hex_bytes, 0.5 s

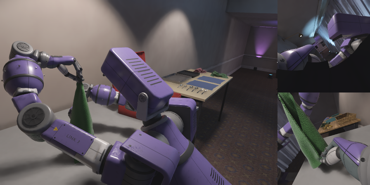R -231 460 858, 58 57 -58, -70 0 -71, 0, tips 15 42 124, 22 51 126, 4 47 124, -12 47 122. L -233 223 793, 50 82 28, -71 57 -41, 0, tips 20 -44 124, 22 -58 128, 5 -45 123, -13 -47 122. Base. Camera 604, 3 31 95, 100 -9 0

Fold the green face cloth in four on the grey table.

81C6A17475C87C39B2FFF8008008008008008008008008008008008007888387E17B66835E6FFF800800800800800800800800800800800800800800800
